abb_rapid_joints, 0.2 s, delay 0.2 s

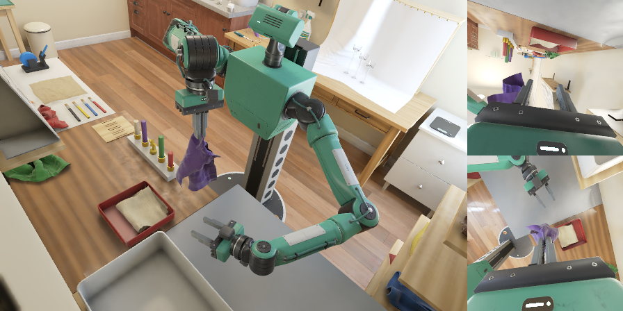R joints 122 -13 -90 46 121 -98 -15, 586 195 1249, 3 14 -99, 98 -21 0, 4. L joints 49 62 -51 88 146 -57 99, 638 292 969, 23 -95 -21, 97 24 0, 50. Torso joints 580. Base. Camera 988 639 1727, -58 -46 -67, -71 69 14
T_ROB_R: MoveAbsJ [122.5,-12.6,-90.5,46.1,120.8,-97.7,-14.8], vmax, fine, tool0;
T_ROB_R: g_MoveTo 4.5;
T_ROB_L: MoveAbsJ [48.9,61.8,-50.7,88.4,146.4,-57.4,99.2], vmax, fine, tool0;
T_ROB_L: g_MoveTo 50.1;
Set_torso [580.0];
Set_base [0.0,0.0,0.0];

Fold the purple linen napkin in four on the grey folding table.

T_ROB_R: MoveAbsJ [122.5,-12.6,-90.5,46.0,120.8,-97.7,-14.9], vmax, fine, tool0;
T_ROB_R: g_MoveTo 6.6;
T_ROB_L: MoveAbsJ [51.7,58.2,-51.5,84.5,145.5,-63.8,99.0], vmax, fine, tool0;
Set_base [-0.1,0.0,0.0];
